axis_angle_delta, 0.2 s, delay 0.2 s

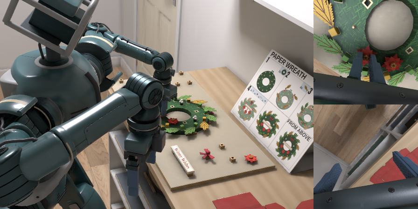R 362 -236 1149, 0 0 -100, 0 100 0, 110. L 210 443 897, 1 0 -100, 92 -38 1, 15. Base. Camera 606 -987 1778, -24 83 -50, 95 30 3

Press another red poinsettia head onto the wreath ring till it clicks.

right position: 0.1 0.1 0.0; rotation: -0.82 0.57 -0.07 0.1
left position: 0.1 0.0 0.2; rotation: -0.85 0.53 -0.01 0.5; gripper: 2.4
base: 0.0 0.0 0.0
